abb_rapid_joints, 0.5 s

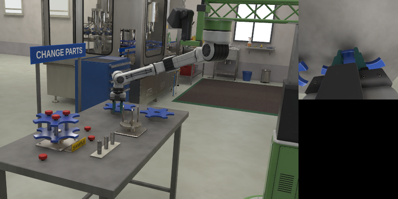R joints 42 73 -102 71 77 -73 -75, 934 -121 42, 0 0 -100, 95 31 0, 35. Torso joints 538. Base. Camera 101 1612 604, 33 -91 -24, -94 -35 5
MoveAbsJ [41.6,72.6,-102.2,70.6,77.3,-73.3,-75.3], vmax, fine, tool0;
g_MoveTo 34.6;
Set_torso [538.1];
Set_base [0.0,0.0,0.0];

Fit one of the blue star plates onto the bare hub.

MoveAbsJ [42.5,74.9,-102.5,73.6,78.5,-74.2,-73.6], vmax, fine, tool0;
g_MoveTo 1.3;
Set_base [0.1,0.0,0.0];
